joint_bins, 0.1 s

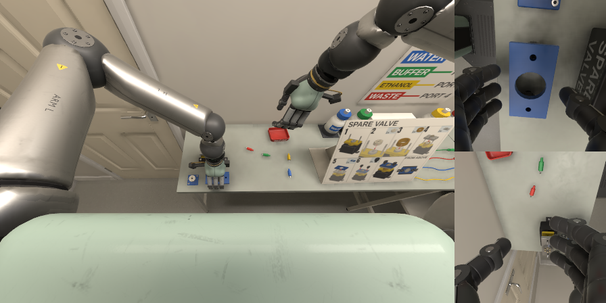R joints 105 55 -83 127 -84 12 -14, 468 -177 314, 19 24 -95, -98 3 -19, 44, tips 0 -32 145, 23 30 146, 0 30 146, -23 30 146. L joints 97 11 -122 119 -59 -6 14, 357 44 56, -3 1 -100, 100 1 -3, 67, tips 0 43 145, 23 -41 146, 0 -42 146, -23 -41 146. Torso joints 871. Base. Head 0 60. Camera 123 -2 680, 50 0 -87, 0 -100 0

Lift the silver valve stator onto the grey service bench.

128 128 128 128 128 128 128 91 128 128 128 128 128 128 128 128 128 128 128 128 138 131 134 134 125 137 132 135 128 127 128 128 129 128 128 129 128 128 128 128 128 128 128 128 128 128
